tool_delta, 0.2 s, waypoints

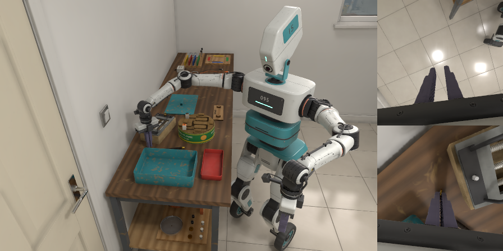R -265 999 1337, 0 100 0, 80 0 60, 3. L 312 866 654, 0 100 0, 39 0 92, 21. Base. Camera 1025, -2 54 84, 100 3 0

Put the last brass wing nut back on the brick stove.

R500500471500500500497 L500500500 B500500500
